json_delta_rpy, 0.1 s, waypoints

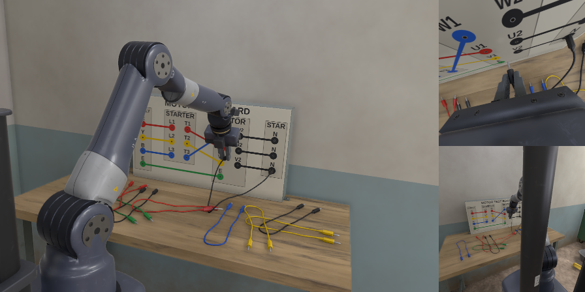R 673 -112 164, 50 0 -87, 0 -100 0, 12. Base. Camera -459 -458 503, 92 30 -25, 32 -94 5

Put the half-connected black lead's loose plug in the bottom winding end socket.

{"arm": {"position": {"x": 12.7, "y": -23.4, "z": -34.5}, "rotation": {"roll": -0.1, "pitch": -0.1, "yaw": 0.5}, "grip": 0.00}, "base": {"forward": 0.4, "left": -0.1, "turn_left": 0.0}}
